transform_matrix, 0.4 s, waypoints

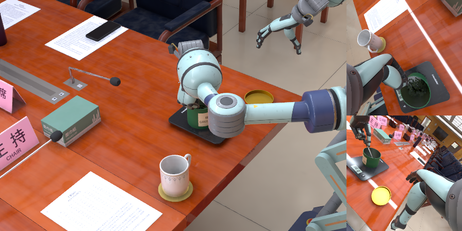R 465 -73 965, -1 -1 -100, 97 26 -1, 96, tips 15 -21 117, 21 115 119, 4 116 120, -13 115 117. L 585 247 886, 5 -57 -82, 12 -82 57, 0, tips 16 -41 123, 17 -53 125, 7 -45 63, -10 -44 56. Camera -331 1417 2041, 51 -59 -63, -78 -62 -5
right matrix: -0.257 0.966 -0.009 0.465 0.967 0.256 -0.005 -0.073 -0.003 -0.010 -1.000 0.965; gripper: 0.096; thumb: 0.015 -0.021 0.117; index: 0.021 0.115 0.119; middle: 0.004 0.116 0.120; ring: -0.013 0.115 0.117
left matrix: 0.992 0.118 0.050 0.585 0.125 -0.816 -0.565 0.247 -0.026 0.567 -0.824 0.886; gripper: 0.000; thumb: 0.016 -0.041 0.123; index: 0.017 -0.053 0.125; middle: 0.007 -0.045 0.063; ring: -0.010 -0.044 0.056

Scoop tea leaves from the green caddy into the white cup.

right matrix: -0.257 0.966 -0.010 0.465 0.967 0.257 -0.005 -0.073 -0.002 -0.010 -1.000 0.965; thumb: 0.015 -0.022 0.118; index: 0.021 0.116 0.119
left matrix: 0.992 0.108 0.062 0.584 0.122 -0.942 -0.313 0.215 0.025 0.319 -0.948 0.912; thumb: 0.020 -0.059 0.116; index: 0.020 -0.034 0.116
